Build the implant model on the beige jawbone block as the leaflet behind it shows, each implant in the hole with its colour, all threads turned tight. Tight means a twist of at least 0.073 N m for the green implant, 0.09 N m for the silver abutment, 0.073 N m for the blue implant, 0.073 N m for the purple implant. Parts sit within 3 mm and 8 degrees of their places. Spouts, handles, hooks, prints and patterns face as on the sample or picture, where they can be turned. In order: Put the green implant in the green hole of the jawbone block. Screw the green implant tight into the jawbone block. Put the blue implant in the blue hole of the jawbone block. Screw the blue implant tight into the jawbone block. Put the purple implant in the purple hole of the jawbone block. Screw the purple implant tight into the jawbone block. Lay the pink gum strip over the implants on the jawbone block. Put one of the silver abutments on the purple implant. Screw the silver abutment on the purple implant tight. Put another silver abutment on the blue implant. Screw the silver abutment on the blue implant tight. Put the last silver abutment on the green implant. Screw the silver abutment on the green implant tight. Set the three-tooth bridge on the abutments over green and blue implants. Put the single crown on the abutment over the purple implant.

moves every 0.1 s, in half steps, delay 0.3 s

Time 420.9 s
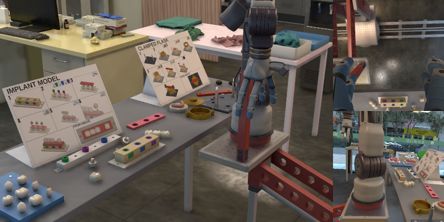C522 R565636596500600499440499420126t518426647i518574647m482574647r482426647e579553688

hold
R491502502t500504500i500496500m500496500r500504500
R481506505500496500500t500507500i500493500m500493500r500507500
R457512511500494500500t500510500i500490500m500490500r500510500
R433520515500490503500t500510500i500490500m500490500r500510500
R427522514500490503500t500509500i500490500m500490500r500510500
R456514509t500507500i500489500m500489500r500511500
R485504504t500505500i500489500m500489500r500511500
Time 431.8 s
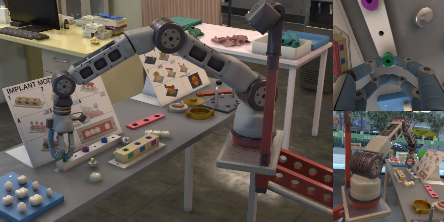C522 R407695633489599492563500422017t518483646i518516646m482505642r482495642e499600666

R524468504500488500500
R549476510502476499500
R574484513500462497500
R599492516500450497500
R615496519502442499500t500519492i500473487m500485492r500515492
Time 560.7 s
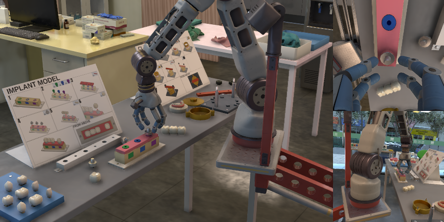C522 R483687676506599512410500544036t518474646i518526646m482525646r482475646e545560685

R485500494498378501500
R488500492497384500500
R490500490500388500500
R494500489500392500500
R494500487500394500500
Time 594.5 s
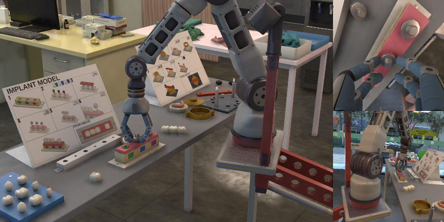C522 R471689655499599486600500495026t518479647i518521647m482519646r482481646e539563682

R489502506502602499500t500521491i500471487m500476488r500524488
R489500509502604499500t500521491i500470486m500484492r500516492
R492500512500602500500
R494500512501600502500
R497500512501600502500
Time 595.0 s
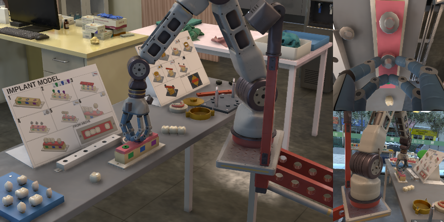C522 R469690656491599489578500437023t518481646i518520646m482505641r482494641e540562681

R497500512500600500500
R500500513500602500500
R503500513502604499500
R506500513502606499500
R507500512500610500500
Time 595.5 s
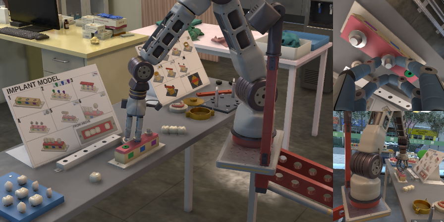C522 R468690659486599500499499400023t518481646i518520646m482505641r482495642e541562680

R510500510501614502500
R512500508503620500500
R515500506502624499500
R515500503500626500500
R514500499500626500500
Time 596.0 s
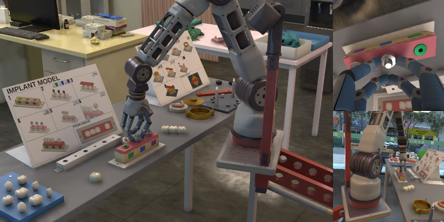C522 R469690663492599511417500445023t518481646i518520646m482505641r482495642e540563678

R515500496502624499500
R514500492502624499500
R511500488501624502500
R507500487501626502500
R504500486500626500500
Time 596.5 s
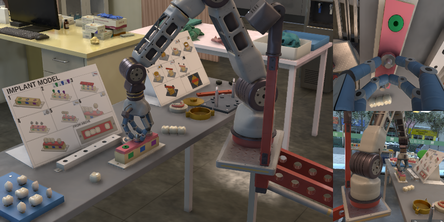C522 R474690663507599512414500550023t518481646i518519646m482505641r482495642e536565678

R502500486500626500500
R498500484500624500500
R495500484500624500500
R492500486500626500500
R490500490500616500500
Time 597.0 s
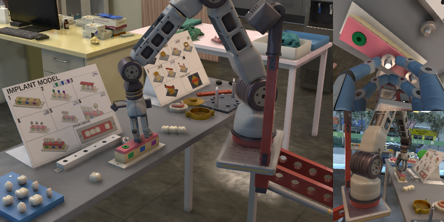C522 R476690659514599499508500600023t518481646i518519646m482505641r482495642e535565679

R489500493500600500500
R492500496500572500500t500511497i500484495m500492497r500508497
R496500498500542500500t500501500i500499500m500499500r500501500
R499498498500518500500t500499500i500501500m500501500r500499500
R499500498500506500500
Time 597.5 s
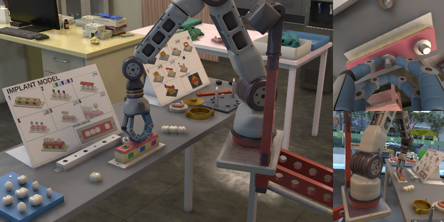C522 R473690656506599487590500543023t518481646i518519646m482505641r482495642e537564681

R500500500t500500499i500500499m500501499r500499499
R500500500t500500499i500501500
Rt500495500i500504500m500505501r500495501
Rt500494500i500506500m500513503r500487503
Ri500504500m500514504r500486504
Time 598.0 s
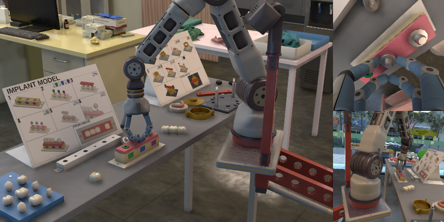C522 R473690655503599486597500524028t518478646i518522646m482507642r482492642e538563682

Rt500499500i500501500m500512503r500488503
R504494502500474500500t500502500m500508502r500492502
R508486504500426500500
R512484508500390500500
R512492511500378500500
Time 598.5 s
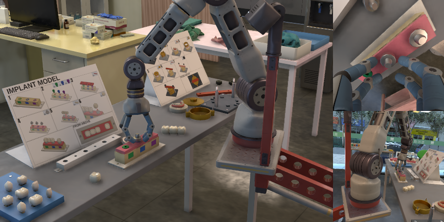C522 R473690655504599486597500526038t518473646i518526646m482521646r482478646e538563682

R508498514500376500500
R504500515500376500500
R502500516500376500500
R500500516500376500500
R497500515499376498500
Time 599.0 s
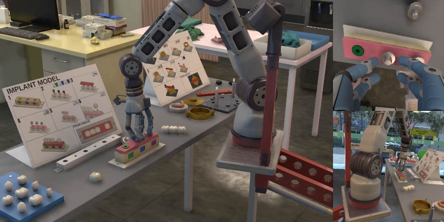C522 R475687658513599496531500595035t518475646i518526646m482525646r482475646e537564681

R493500513499376498500
R489500512500376500500
R486500508500376500500
R485500507500376500500m500501500
R484500502499376498500
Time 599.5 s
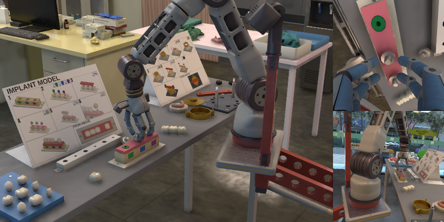C522 R475687662510599510428500569035t518475646i518526646m482525646r482475646e537564679

R484500500499376498500
R486502496500378500500
R488500492500380500500
R488500489499382498500
R491500489499386498500
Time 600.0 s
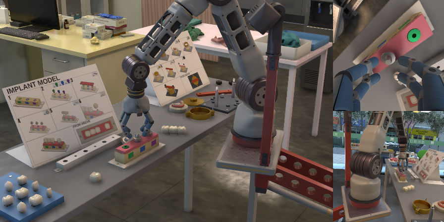C522 R470687663496599513406500465035t518475646i518526646m482525646r482475646e540563678

R494500489500392500500
R497500487500396500500
R499500486499396498500
R502500486497396500500
R506500488497396500500
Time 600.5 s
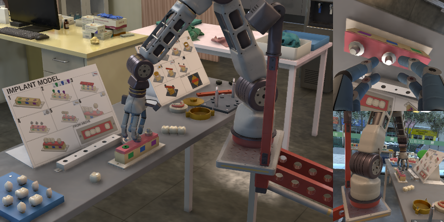C522 R468687660486599503481501402035t518475646i518526646m482526646r482475646e543562680

R507500489500396500500
R507500489500396500500
R511504491500394500500
R512506493499394498500
R512508496499410498500t500504500i500496500m500496500r500504500
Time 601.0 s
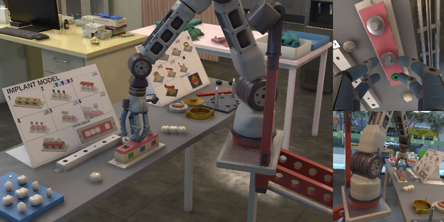C522 R469687657490599491567500426035t518475646i518526646m482526646r482475646e543561682

R509512498500432500500t500507500i500493500m500493500r500507500
R504508499500464500500i500490500m500490500r500504500
R500504500500492500500t500499500i500496500m500496500r500504500
R498502501500524500500i500501500m500496500r500504500
R494502502500552500500t500507498i500491497m500493498r500508498
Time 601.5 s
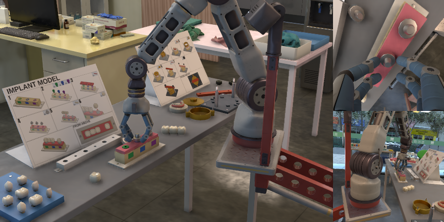C522 R471689655499599487600500493027t518479646i518522646m482521646r482479646e539563682

R490502503500578500500t500516495i500480493m500483493r500518493
R488500504501596502500t500523491i500470486m500474487r500525487
R489500506501604502500t500519493i500473488m500482491r500518491
R492500509500602500500t500516494i500476490m500491496r500509496
R492500512500600500500t501518493i500473488m500489495r500511495
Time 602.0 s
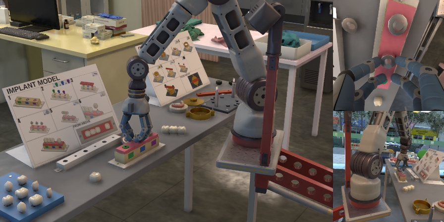C522 R470690656494599488589500454024t518480646i518520646m482508643r482492643e540562682

R494500512501600502500t501520491i500471486m500487493r500514493
R496500511501600502500i500470486
R498500514500602500500
R501500514500602500500r500513493
R503500513501604502500
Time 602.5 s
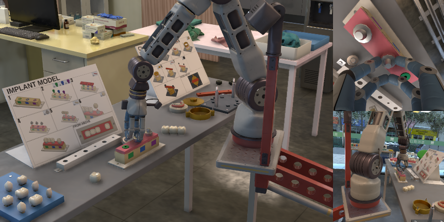C522 R468690659486599498519500402023t519481646i518519646m482505642r482494642e541562681

R506500513503608500500
R508500514502612499500
R512500511500618500500
R515500509501622502500
R515500506503624500500
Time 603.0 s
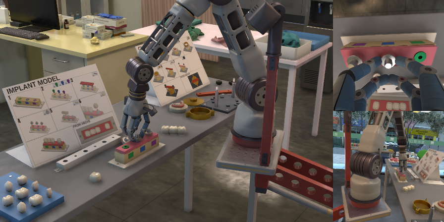C522 R469690662490599510432500427023t519481646i518519646m482505642r482494641e541563679

R517500502502626499500
R516500498500626500500
R515500496500626500500
R514500492500624500500
R511500488500624500500t499520492i501471486
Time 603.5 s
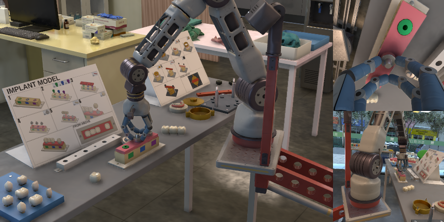C522 R473690663504599514404500528023t519481646i518519646m482505642r482494641e537564677

R510500487500626500500i501471486
R506500485500626500500i502471486
R503500485500626500500i502471486
R500500484500624500500i502471486
R496500485500624500500i502471486
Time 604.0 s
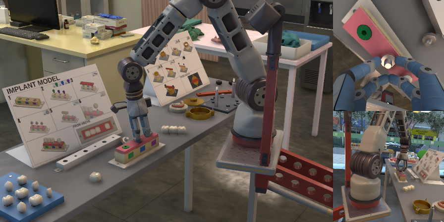C522 R476690660513599502483500599023t518480646i518519646m482505642r482494641e535565679

R492500486500624500500i502471486
R491500489500610500500i502471486
R492500493500592500500t500516494i501476490m500489495r500511495
R493500495500560500500t500506498i501491497m500496498r500504498
R498498497500532500500t500499500i500501500m500501500r500499500
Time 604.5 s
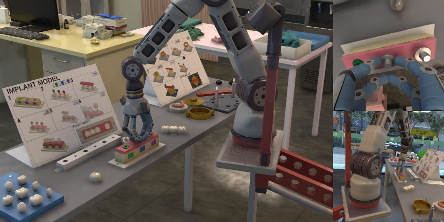C522 R474690656508599489581500559023t518480646i518519646m482505642r482494641e536564681

R499498498500512500500
hold
Rt500500499i500501500m500501500r500499500
Rt500498500i500502500m500502500r500498500
Rt500495500i500505500m500509502r500491502
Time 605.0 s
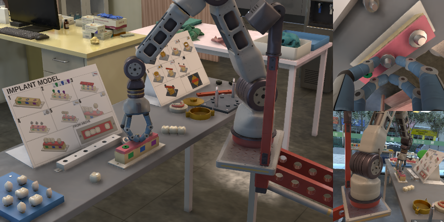C522 R473690655503599487597500525027t518478647i518521647m482507642r482493642e538563681

Rt500495500i500505500m500514503r500487503
Rt500497500i500503500m500514503r500487503
R500500500500496500500t501500500m500510503r500490503
R505492503500456500500t500502500m500506502r500494502
R511486507499410498500r500496501
R512488508499384498500m500502500
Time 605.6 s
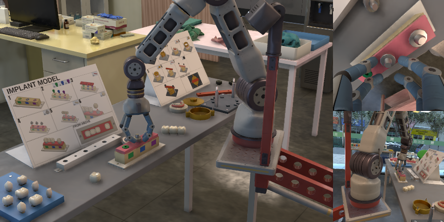C522 R473690655503599487597500525037t518473646i518526647m482520645r482480645e538563681

R510496510499378498500
R508498514500376500500m500501500
R505500516500376500500
R501504517499376498500
R497508515499380498500t500501500i500498500m500499500r500501500
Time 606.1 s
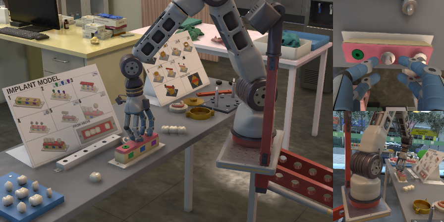C522 R475688657513599494544500590035t518475646i518526647m482525646r482475646e537564681

R496510511499402498500t500504500i500495500m500496500r500504500
R496510508500432500500t500508500i500492500m500492500r500508500
R498508504500466500500t500504500i500495500m500495500r500504500
R500502500500496500500t500499500i500495500m500495500r500504500
R502502496500528500500t500501500i500498499m500499500r500501500
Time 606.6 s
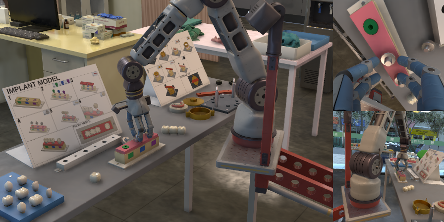C522 R475689662512599507448500586030t518477646i518523647m482523646r482477646e536565678

R503502495500554500500t500509498i500487496m500490497r500511497
R504502492500576500500t500517494i500477490m500480491r500521491
R504502489500590500500t500522491i500470486m500473487r500527487
R500500487500596500500m500480490r500519490
R499500486500598500500t500522491i500470487r500515493
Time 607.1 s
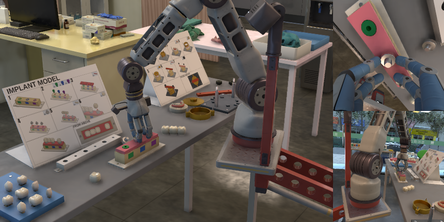C522 R476690661513599505464500593025t518479647i518520647m482514645r482485645e535565678

R497500487503598500500i500470486
R494500489503596500500
R494500492500578500500
R496500495500556500500
R498500497500530500500
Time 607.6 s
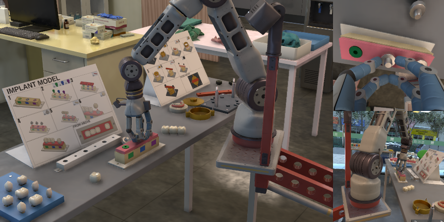C522 R475690657512599494547499588023t518481646i518519646m482505642r482495642e536565680

R499500498500512500500
hold
hold
Rt501512496i500482494m500491496r500508496
R500498500t500501500i500498500m500499500r500501500
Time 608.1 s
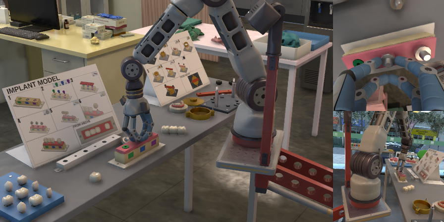C522 R474690656510599490575500567023t517481646i518519646m482505642r482495642e536564681

Rt500499500i500501500m500501500r500499500
hold
Rt500500499i500500499m500501499r500500499
R502498499t500499500i500500499r500499500
R500494500t500496500i500504500m500504500r500496500
R500486500t501494500i500506500m500512503r500487503
R500476500t501496500i500505501m500514504r500485504
R500466503t501500500i500500501r500489504
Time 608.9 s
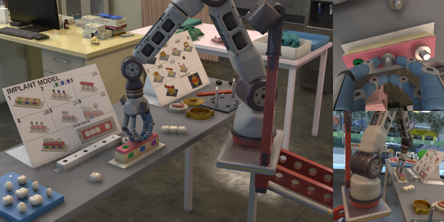C522 R475689656510599490575500566028t517478647i518522646m482508642r482493642e537564681

R493466511501496502500t501499500i500502500m500510502r500490502
R486476524502492503500i500501500m500507501r500493501
R475498546505484506500
R464518567507478509500
R457534578509474511500
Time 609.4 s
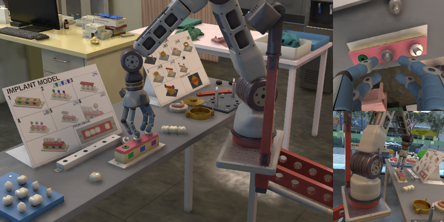C522 R474682658509599490574500568037t518474647i518526647m482523646r482477646e540562682

R457542575509474511500
R466546557507480509500
R479544537505488506500
R489534519504494502500
R498522507
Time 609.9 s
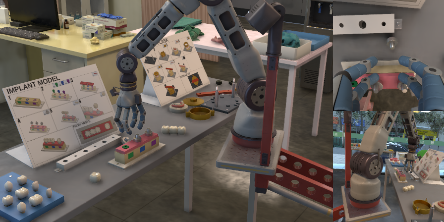C522 R464689675502600498558501581039t519472647i518527647m482527646r482473647e535564686

R500510500
hold
hold
hold
R500504500
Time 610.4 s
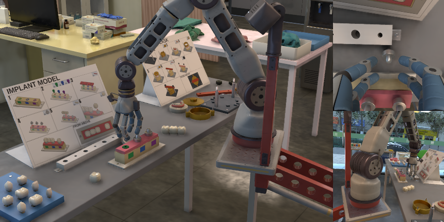C522 R462696679501600500555499583039t519472647i518527647m482527646r482473647e529567687

R501510502500500503500
R501518502500502503500
R501524502
R500528500
R500528500t500502500i500498500m500499501r500502500
R500522500t500506500i500494500m500496501r500505500
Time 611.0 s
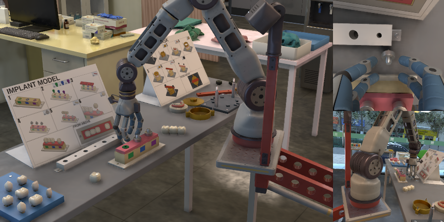C522 R462698679500600500556500583039t519472647i518527647m482527646r482473647e529568687

R500514500m500492500
R500506500t500505500i500494500m500494500r500505500
Rt500505500i500494500m500494500r500505500
Rt500501500i500499500m500496500r500505500
Rt500505498i500493497m500494498r500506498
